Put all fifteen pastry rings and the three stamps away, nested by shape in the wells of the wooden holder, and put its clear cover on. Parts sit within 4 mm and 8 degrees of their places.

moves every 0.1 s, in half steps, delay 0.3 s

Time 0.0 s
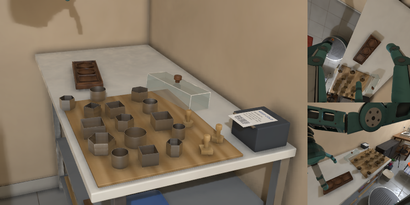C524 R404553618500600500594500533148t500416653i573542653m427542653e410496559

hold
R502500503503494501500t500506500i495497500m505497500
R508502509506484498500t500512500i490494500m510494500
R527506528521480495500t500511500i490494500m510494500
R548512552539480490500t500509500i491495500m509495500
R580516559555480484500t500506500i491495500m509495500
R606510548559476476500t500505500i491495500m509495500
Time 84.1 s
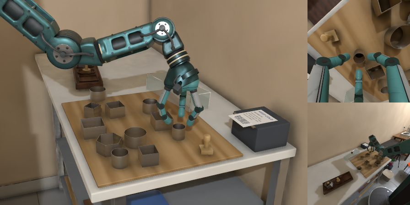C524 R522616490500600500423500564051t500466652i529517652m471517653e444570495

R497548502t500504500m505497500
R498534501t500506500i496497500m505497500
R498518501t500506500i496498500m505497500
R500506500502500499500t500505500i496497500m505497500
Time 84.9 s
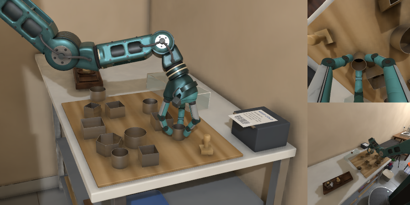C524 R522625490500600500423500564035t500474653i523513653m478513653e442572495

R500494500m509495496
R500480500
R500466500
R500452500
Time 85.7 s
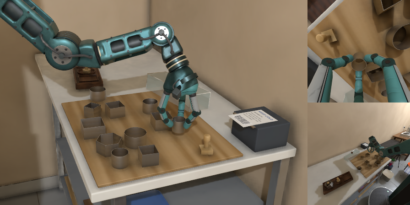C524 R522617490501600500423500564033t500475652i522513652m479512652e443571495

hold
hold
hold
R498484518500498500500
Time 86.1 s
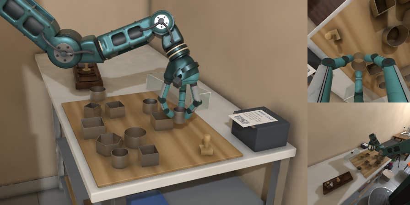C524 R522611490500600500423500564033t500475652i522513652m479512652e444570495

R497468541500492500500
R494464572500486500500
R491472596500484500500
R486482610500482500500
R481492613500480500500
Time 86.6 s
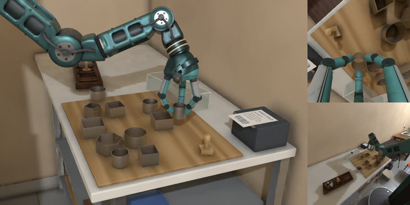C524 R522608494500600500422500562033t500475652i522513652m479512652e445569497

R474498613500480500500
R470500611501480502500
R464500610501480502500
R460500608500480500500
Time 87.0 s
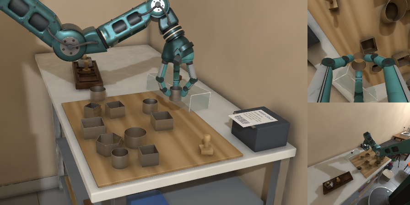C524 R519604515501600500414500551033t500475652i522513652m479512652e443568507

R455500607500480500500
R451500605500480500500
R447498602500480500500
R443498600503480501500
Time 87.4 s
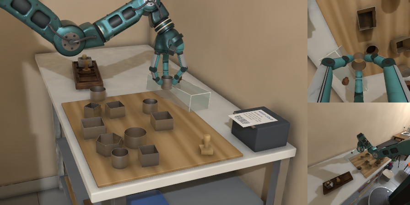C524 R512604538500600500408500539033t500475652i522513652m479512652e440568517

R438498596503480501500
R434500594500480500500
R429500591500480500500
R427500587501480502500
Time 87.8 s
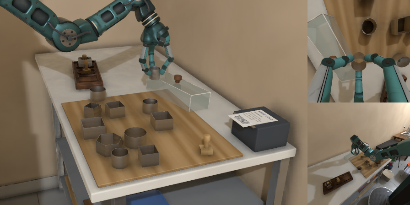C524 R501604560500600500403500525033t500475652i522513652m479512652e434568527

R422500583501480502500
R418500581500480500500
R414500576500480500500
R412500573500480500500
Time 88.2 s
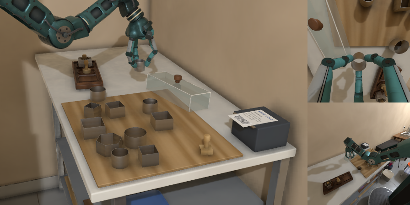C524 R487604579500600500401500511033t500475652i522513652m479512652e426568535

R410498570501480502500
R406498565501480502500
R401500561501480502500
R399500558500480500500
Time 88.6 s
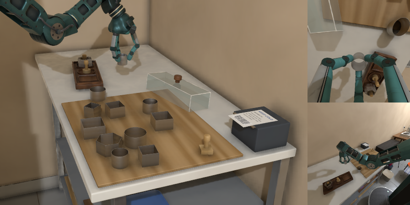C524 R469605595501600500400501496033t500475652i522513652m479512652e417568542

R402500551500482500500
R409500544501482502500
R430506529501486502500
R452512519500490500500
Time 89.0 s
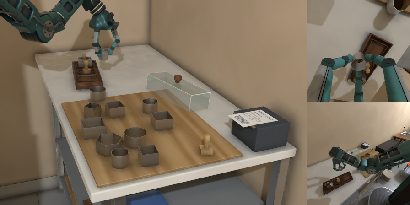C524 R449604608500600500402500482033t500475652i522513652m479512652e408568547

R477510509
hold
R500502500501500502500
hold
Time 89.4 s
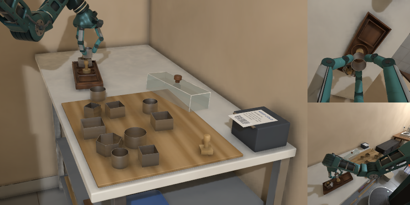C524 R434606615501600500404500472033t500475652i522513652m479512652e400569550

R502500499
hold
hold
hold
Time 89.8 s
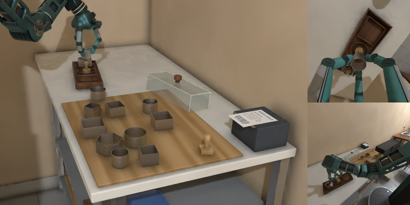C524 R433606616500600500404500471033t500475652i522513652m479512652e400569549

R497516499
R497532499501500497500
R497540499
R500538500
R500538500
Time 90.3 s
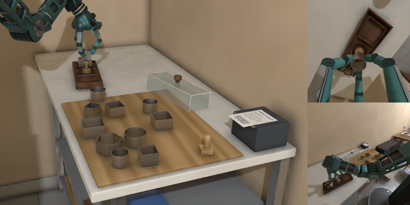C524 R433608615500600500404500471033t500475652i522513652m479512652e400569549

R500538500
R500536500
R500534500
R500522500
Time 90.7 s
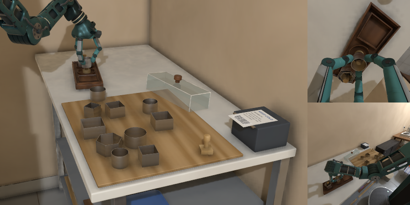C524 R433617615501600500404501471033t500475652i522513652m479512652e399571548

hold
R500502500
hold
hold
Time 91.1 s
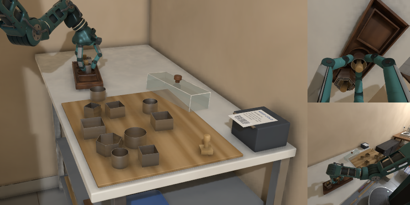C524 R433622616501600500404501471033t500475652i522513652m479512652e399572547

Rt500505498i494496498m506497498
R500504500t500502499i498499499m502499499
R500502500t500499500i501500500m499500500
R500498500t500499500i501501500m499501500
R500476500t500498500i502501500m499501500
R503452498t500498500i502501500m498501500
R526432485500506500500t500494500i505503500m495503500
R550432468498510501500t500491500i508505500m491505500
R576454452498514501500i506504500
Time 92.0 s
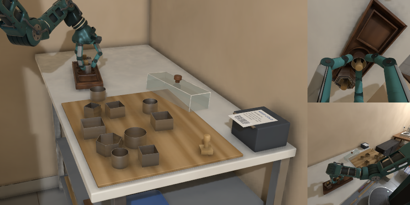C524 R433619615501600500404501471038t500473652i524514652m477513652e399572547

R590480440500516500500
R593496431500516500500
R590500426500516500500
R586500424500516500500
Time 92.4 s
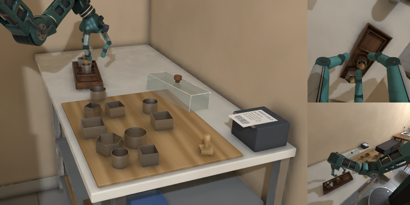C524 R444608608501600500402501479055t500464652i531518652m469518653e403571546

R582500419499516498500
R577500415499516498500
R575500412500518500500
R570500408498518501500
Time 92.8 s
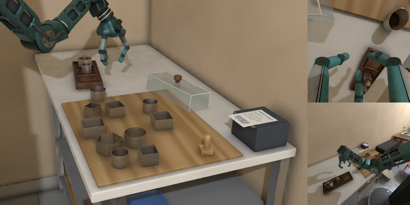C524 R463608593500600501400501490056t500464652i531518652m468518652e412574539

R566500406497516499500
R561500402499516498500
R557500400500518500500
R550500397500518500500
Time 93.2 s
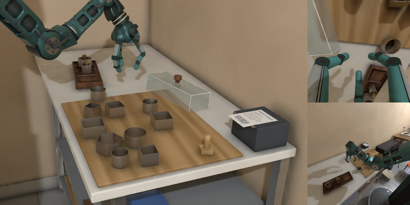C524 R478608574500600500400500502056t500464652i531518652m468518652e419576530

R545500393499516498500
R540500392499516498500
R536500390500518500500
R529500387498518501500
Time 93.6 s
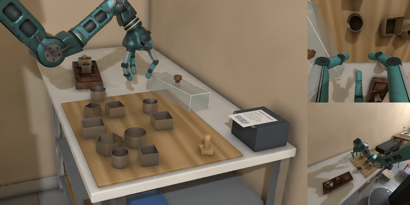C524 R489608553500600500401500515056t500464652i531518652m468518652e423579521

R525500388498518501500
R517500388499516498500
R511500386499518498500
R505500385500518500500
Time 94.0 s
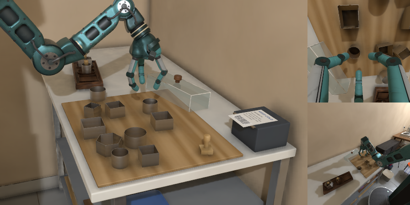C524 R496608530500600500404500527056t500464652i531518652m468518652e426581511

R500500384498518501500
R494500385498516501500
R488500387498518501500
R482500386500518500500
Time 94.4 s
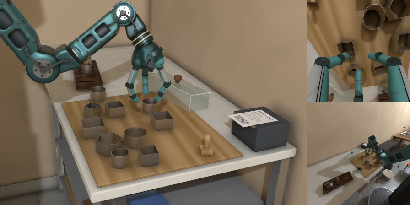C524 R498608506500600501408500539056t500464652i531518652m468518652e426583501

R476500388499518498500
R469500388497518499500
R465504393498518501500
R462514400500516500500
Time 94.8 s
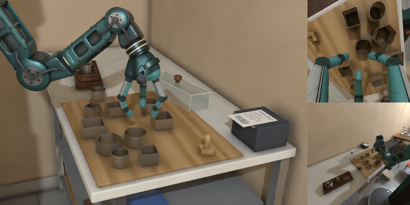C524 R495608482500600501413500550056t500464652i531518652m468518652e424585491

R461526412500516500500
R468536437498512501500
R480536460498508501500
R490524482
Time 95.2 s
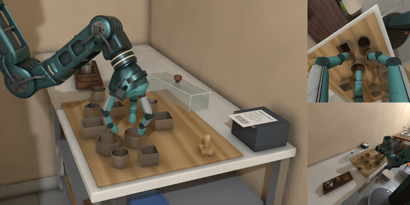C524 R488610460501600501420500560056t500464652i531518652m468518652e420587483

R497510495
hold
hold
hold
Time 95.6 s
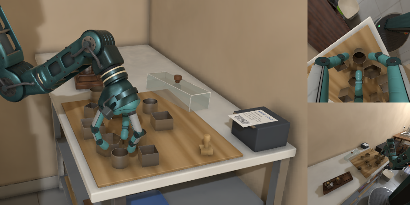C524 R484616453500600501423500564056t500464652i531518652m468518652e414589481

R499524503t500505500i496498500m504497500
R498546504500502500500
R498548504t500505500
R498534501t500505500i496498500m504497500
R500518500499500498500t500505500i496498500m504497500
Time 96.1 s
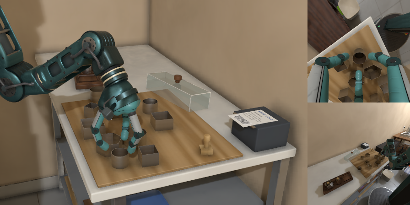C524 R484617453500600500423500564055t500464652i531518652m469518652e414589481

Rt500505500m504497500
Rt500505500i496498500m501499500
Rt500502499i497498499m504498499
Rt500505497i493496497m508495496
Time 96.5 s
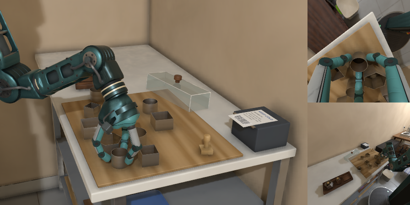C524 R483625453500600500424500565043t500471652i526515652m474515653e411590482

R500498500t500506497i492495496m510494496
R500494500i492496497m509495497
R500482500
R500468500
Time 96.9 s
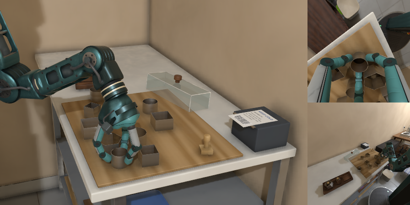C524 R484625453500600500424500565040t500473652i525514652m475514652e410590482

R500452500
R500444500
R500452500
R500466500
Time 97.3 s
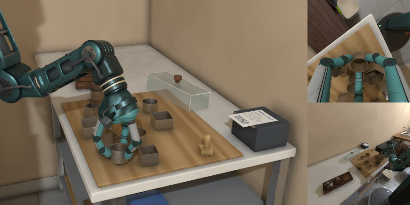C524 R484621453501600500424501565040t500473652i525514652m475514652e411590482

R500484500
R500494500
hold
hold
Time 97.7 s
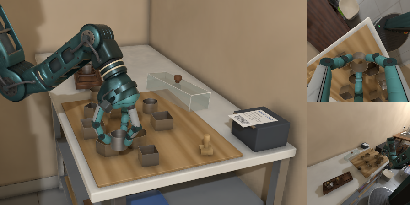C524 R484612453501600500424501565040t500473652i525514652m475514652e415589481

R509482516498496501500
R519466535500492500500
R533462565500484500500
R539472588500480500500
R540484604500478500500
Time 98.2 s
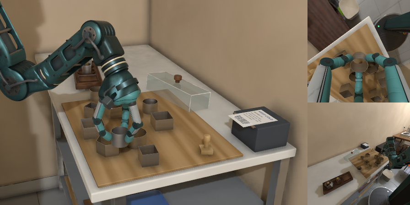C524 R485609455500600499423501564040t500473652i525514652m475514652e416588481

R537494610500478500500
R531500612501478502500
R525500614503478501500
R518498614502478499500
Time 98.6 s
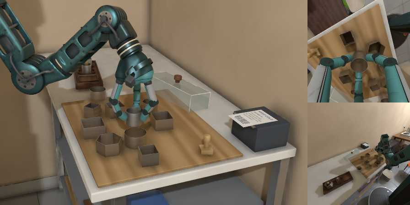C524 R492604474500600499415501552040t500473652i525514652m475514652e423585486

R512500616502478499500
R505500616502478499500
R500500616502478499500
R493500617500478500500
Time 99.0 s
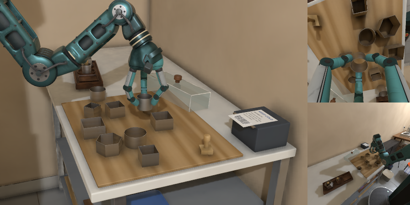C524 R497604497500600499407500538040t500473652i525514652m475514652e426584495

R488498616500480500500
R481498613502480499500
R475500612503478501500
R471500613503478501500
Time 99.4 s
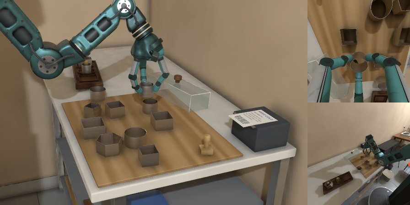C524 R497605522500600499403500523040t500473652i525514652m475514652e427582505

R467498610500480500500
R459500609500480500500
R452500606502478499500
R447500602503478501500
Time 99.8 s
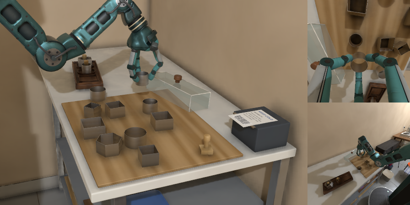C524 R492605545500600500400500508040t500473652i525514652m475514652e426580515

R443498600503480501500
R439498598500480500500
R435500596500480500500
R428500593501478502500
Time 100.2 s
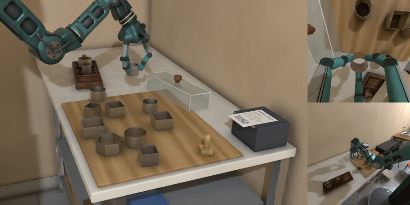C524 R482605567500600500400500493040t500473652i525514652m475514652e422578524

R425500588501478502500
R420500585503480501500
R418500581502480499500
R414498576500480500500
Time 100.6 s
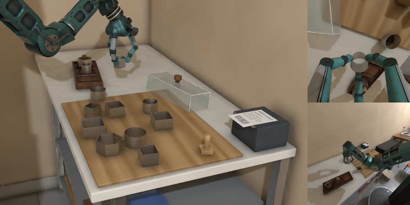C524 R468605587500600499403500478040t500473652i525514652m475514652e417575534

R411498571500480500500
R409500565501480502500
R414502559501482502500
R435506543501486502500
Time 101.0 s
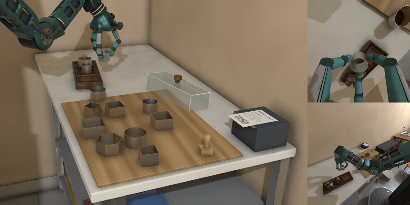C524 R451605604501600499407500464040t500473652i525514652m475514652e409573541

R455510526500490500500
R479508512
R493504505
hold
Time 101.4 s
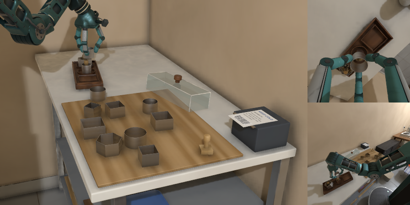C524 R435606614500600500412500453040t500473652i525514652m475514652e402571547

hold
hold
R499516498503500501500
R497532499504500502500
R499540498
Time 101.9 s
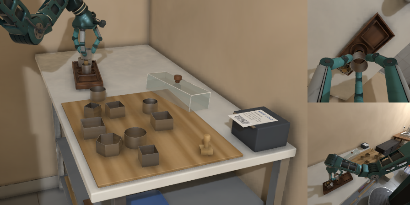C524 R433607616500600500412500452040t500473652i525514652m475514652e400571547

R500538500
R500538500
R500538500
R500536500
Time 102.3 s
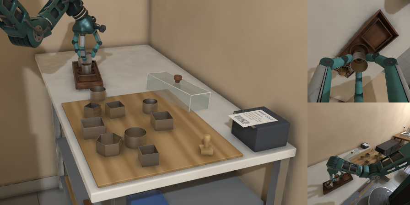C524 R433612615499600501412500452040t500473652i525514652m475514652e400572545

R500532500
R500520500
R500508500
hold
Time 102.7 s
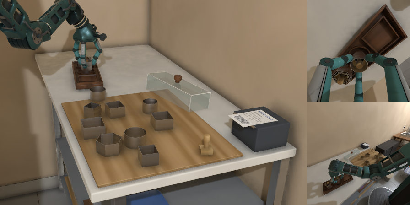C524 R433620616499600501412500452040t500473652i525514652m475514652e400574544

hold
R500502500t500503499i496498499m505498498
Rt500501500i499500500m501500500
Rt500499500i501500500m499500500
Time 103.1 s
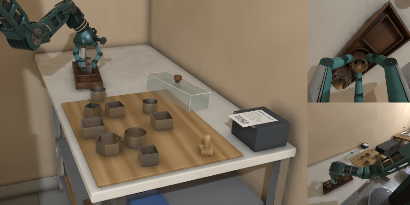C524 R433622616499600501412500452040t500473652i525514652m475514652e400574544

R500498500t500498500i502501500m499501500
R500478500t500497500i502501500m498501500
R503456498t500497500i503501500m498501500
R522436490500504500500t500491500i507504500m493504500
R545432476498506501500t500491500m493504500
R569450459498510501500
R586478448500510500500
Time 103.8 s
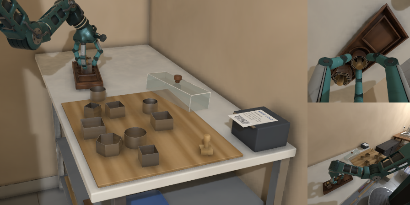C524 R433618615500600501412500452046t500470652i527516652m473516653e400574544

R590496440500512500500i501501500
R589500436500512500500
R586500431499512498500
R582500429499512498500
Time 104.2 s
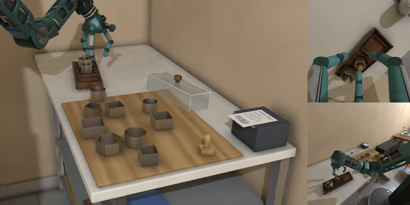C524 R446608608499600501409500457061t500461652i533519652m466519653e406573543

R579500424499512498500
R576500420500512500500
R572500418498512501500
R568500416497512499500
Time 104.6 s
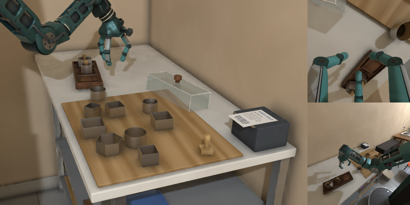C524 R464608594500600501406500465062t500461652i534520652m466520653e414575536

R563500412499512498500
R561500409499512498500
R556500405500512500500
R553500405500512500500
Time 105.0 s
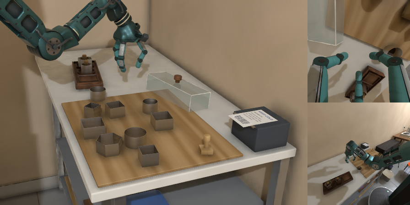C524 R479608577499600501404499474062t500461652i534520652m466520653e420577528

R548502401499512498500
R544504402499512498500
R536514407497512499500
R530526416498510501500
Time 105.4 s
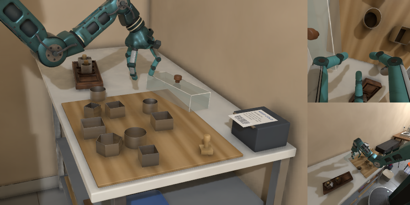C524 R491608558500600501402500482062t500461652i534520652m466520653e425579519

R520536438500508500500
R512534460
R505522482499502498500
R501510494
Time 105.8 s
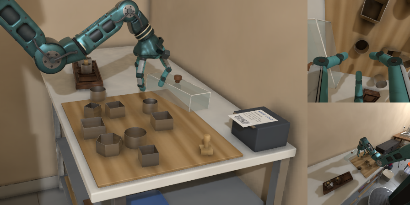C524 R499611538500600500400500490062t500461652i534520652m466520653e427580510

hold
hold
R500500500
hold
